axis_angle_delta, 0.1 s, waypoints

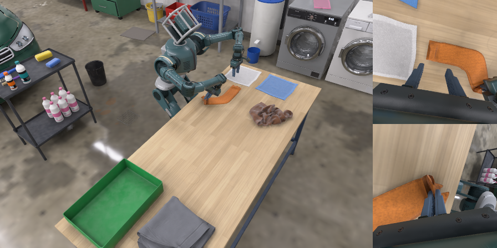R 335 -110 34, -44 -27 -86, -72 -46 52, 4. L 437 147 150, 0 0 -100, -2 -100 0, 50. Base. Camera 1217 -1493 1350, -45 57 -69, 81 58 -4

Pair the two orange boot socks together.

right position: 0.9 0.4 -0.2; rotation: -0.53 0.85 0.00 8.3; gripper: 0.1
left position: 0.0 0.0 0.0; rotation: 0.17 0.19 0.97 0.6
base: -0.1 0.0 0.0
